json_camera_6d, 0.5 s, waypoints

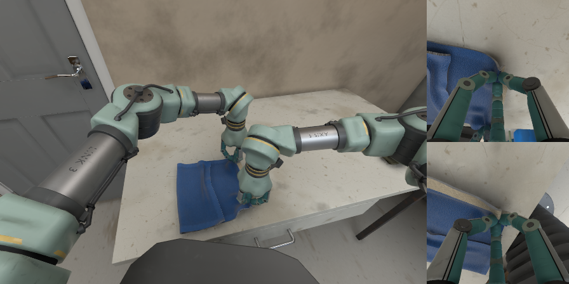R 112 177 559, 2 73 68, 7 68 -73, 1, tips 0 -9 145, 9 5 146, -7 0 145. L 77 59 687, 3 75 67, 62 -54 57, 4, tips 0 9 146, 8 -5 147, -9 -6 146. Base. Head 6 42. Camera 1330, 0 -74 -67
{"right": {"position": [0.112, 0.177, 0.559], "rotation": [0.998, -0.059, 0.036, 0.066, 0.682, -0.728], "gripper": 0.001, "thumb": [0.000, -0.009, 0.145], "index": [0.009, 0.005, 0.146], "middle": [-0.007, 0.000, 0.145]}, "left": {"position": [0.077, 0.059, 0.687], "rotation": [-0.787, -0.392, 0.476, 0.616, -0.539, 0.575], "gripper": 0.004, "thumb": [0.000, 0.009, 0.146], "index": [0.008, -0.005, 0.147], "middle": [-0.009, -0.006, 0.146]}, "base": [0.000, 0.000, 0.000], "head": [0.104, 0.733]}

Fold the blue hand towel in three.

{"right": {"position": [0.086, 0.159, 0.532], "rotation": [0.949, -0.271, 0.162, 0.306, 0.665, -0.681], "gripper": 0.029, "thumb": [0.000, 0.015, 0.129], "index": [-0.023, -0.013, 0.118], "middle": [0.023, -0.014, 0.119]}, "left": {"position": [0.049, 0.039, 0.662], "rotation": [-0.603, -0.469, 0.645, 0.790, -0.465, 0.400], "gripper": 0.032, "thumb": [0.000, -0.018, 0.128], "index": [-0.026, 0.015, 0.117], "middle": [0.021, 0.012, 0.119]}, "base": [0.000, 0.000, 0.000], "head": [0.104, 0.733]}
